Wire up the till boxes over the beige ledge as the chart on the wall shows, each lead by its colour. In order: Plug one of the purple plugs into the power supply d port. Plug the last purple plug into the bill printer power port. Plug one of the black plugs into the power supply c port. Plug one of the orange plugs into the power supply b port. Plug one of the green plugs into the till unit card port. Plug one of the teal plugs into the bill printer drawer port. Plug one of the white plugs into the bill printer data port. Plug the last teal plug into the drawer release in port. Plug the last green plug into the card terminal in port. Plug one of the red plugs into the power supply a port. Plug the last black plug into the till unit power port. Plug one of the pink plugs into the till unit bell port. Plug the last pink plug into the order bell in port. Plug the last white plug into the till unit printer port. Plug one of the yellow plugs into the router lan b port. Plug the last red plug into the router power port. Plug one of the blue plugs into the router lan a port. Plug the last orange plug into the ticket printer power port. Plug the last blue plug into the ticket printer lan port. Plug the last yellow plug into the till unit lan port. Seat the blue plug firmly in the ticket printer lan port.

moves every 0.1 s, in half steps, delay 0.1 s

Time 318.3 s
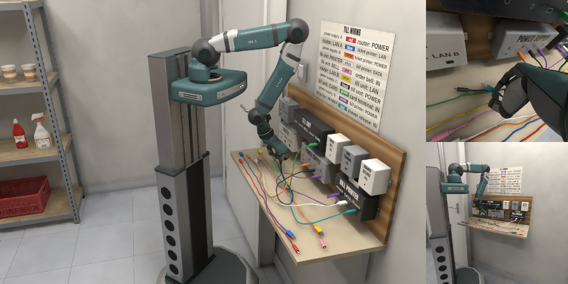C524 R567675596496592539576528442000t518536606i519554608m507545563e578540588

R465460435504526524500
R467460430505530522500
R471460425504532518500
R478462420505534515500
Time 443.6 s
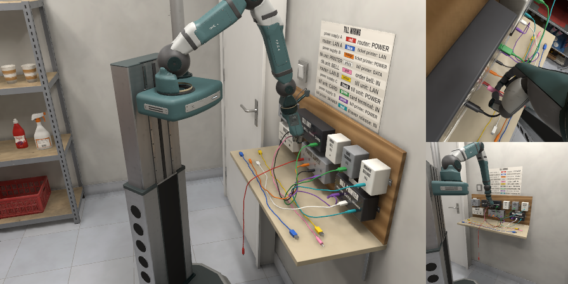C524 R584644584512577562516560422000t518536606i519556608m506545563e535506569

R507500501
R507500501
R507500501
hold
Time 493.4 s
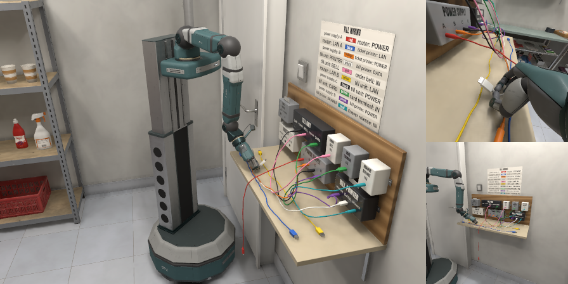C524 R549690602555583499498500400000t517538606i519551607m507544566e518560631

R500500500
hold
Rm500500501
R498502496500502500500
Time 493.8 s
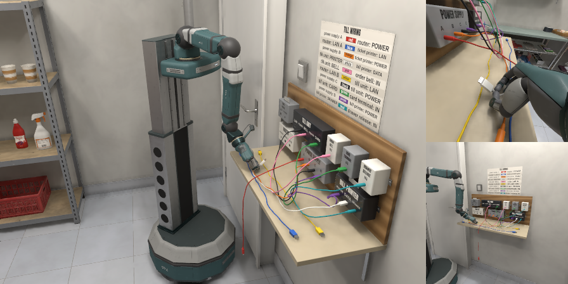C524 R549690602556583498497500400000t517538606i519551607m507544566e518561631

R498504495501504497500m500500502
R497506493
R497506493499504498500t500502499
R497504493498504496500i500499500
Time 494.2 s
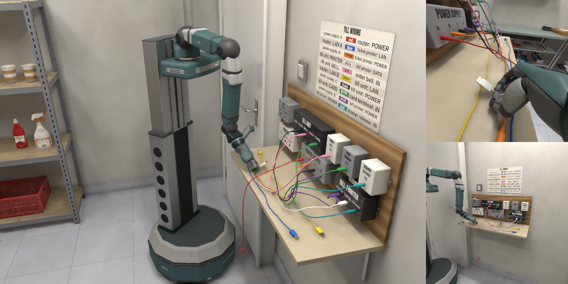C524 R549691601557582497495500400000t517538606i519551607m507544568e518562631

R498504495500504496500m499499501
R498504496t500501500m499499502
hold
Rm500500502
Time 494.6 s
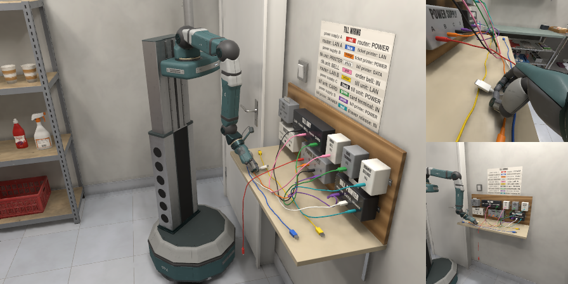C524 R548692600559581496493500400000t518538606i519552608m506543569e517563630

hold
Rm500500502
hold
hold
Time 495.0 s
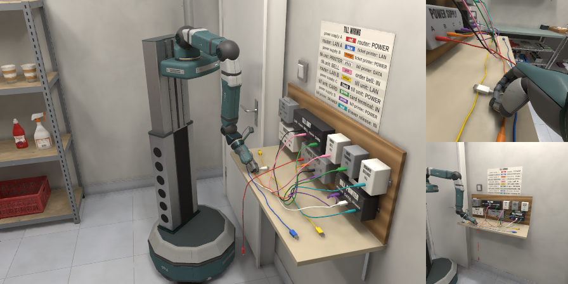C524 R548692600559581496493500400000t518538606i519552608m506543571e517563630

Rt500499500i500501500
Rt500496500i499506500m500501502
Rt500492500i499511500m500500502
Rt500492502i499512500m500500502
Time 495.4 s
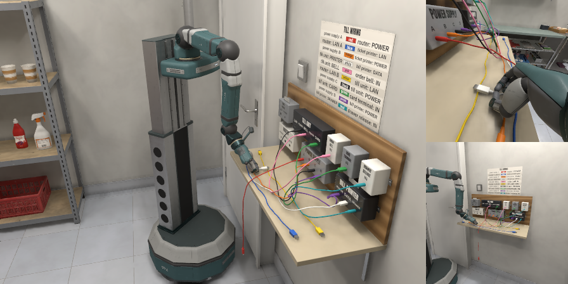C524 R548692600559581496493500400000t517536606i519555608m506543572e517563630

Rt500494501i499508500m500500502
Rt500497500
Rt500499499
Rm500501501
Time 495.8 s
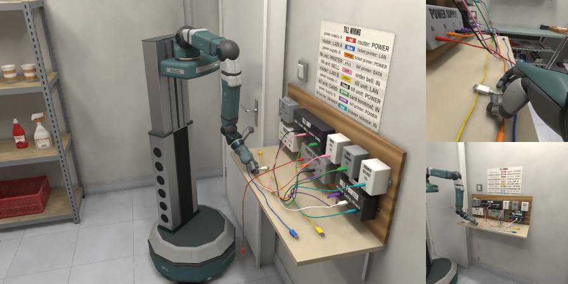C524 R548692600559581496493500400010t517529607i518565608m506543574e517563630

R500500500
hold
R500498500
R500496500
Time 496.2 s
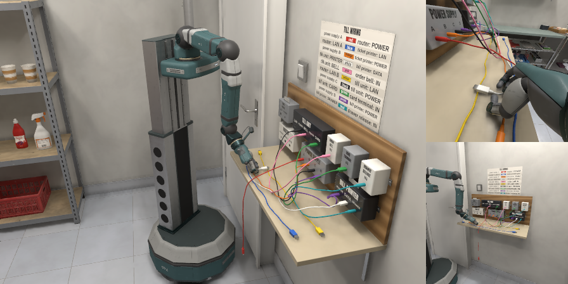C524 R548692600559581496493500400011t518529606i518565608m506544574e517563630

R504496500
R512498501499498498500
R519498503
R521500504501498497500
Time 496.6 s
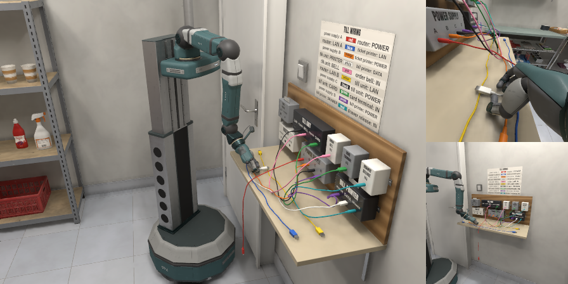C524 R550691600560580496494500400011t518529606i518565608m506544575e518563631

R523500503500498496500
R521500502
R514502502499498498500
R507506501
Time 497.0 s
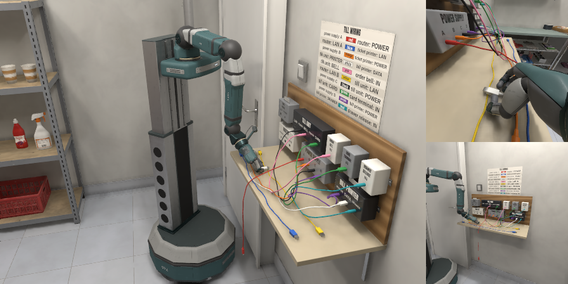C524 R554691601561579497495500400011t518529606i518565608m506544575e520563632

R502506499
hold
hold
hold
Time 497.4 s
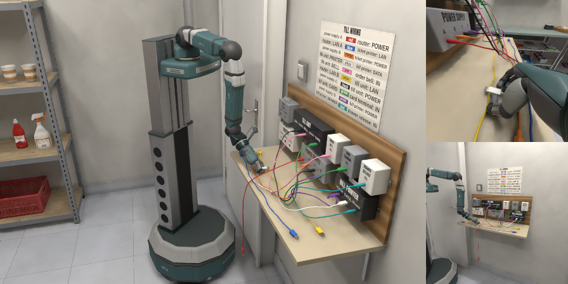C524 R555692601561579497496500400011t518529606i518565608m506544575e520564632

Rt500505500i500495500
hold
Ri501495500
Rt500501500i501495500
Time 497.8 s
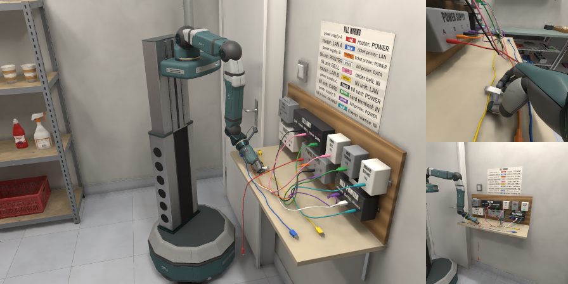C524 R555692601561579497496500400005t518532607i518562608m506544575e520564632

Rt500499499i500498499m500500499
Rt500501498i500497497m500500497
Rt500503498
Rt501505498i501496498m500500497
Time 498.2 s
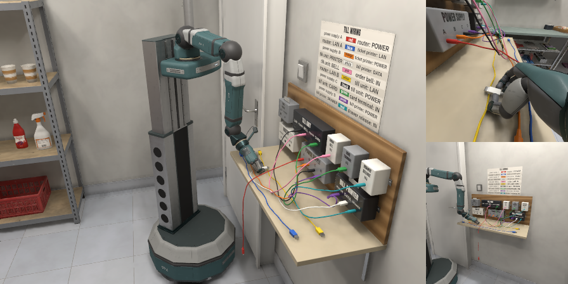C524 R555692601561579497496500400005t517532606i518560607m506544573e520564632

Rt501503499i501496499m500500497
Rt500501500i500497500m500500497
Ri500498500m500500497
hold
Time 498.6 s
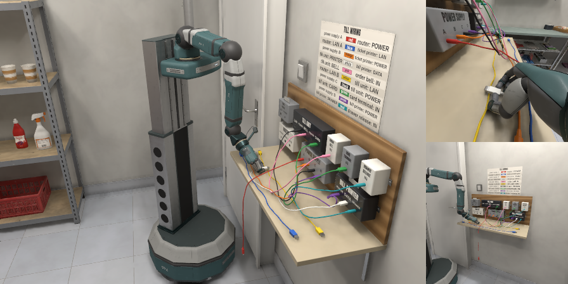C524 R555692601561579497496500400004t518533606i518560608m506544569e520565632

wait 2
Rt500503498i501496498
Rt500506497i501493497m500500499
R500498500t501507496i502492496m500500497
R500494500t501508496i502491496
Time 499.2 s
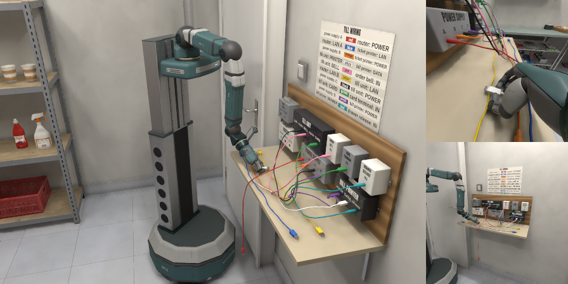C524 R555692601561579497496500400004t518533606i518560608m506544568e520565632

R499490498m500500497
R499486498m500501498
R498484496500502500500m500501498
R498486496
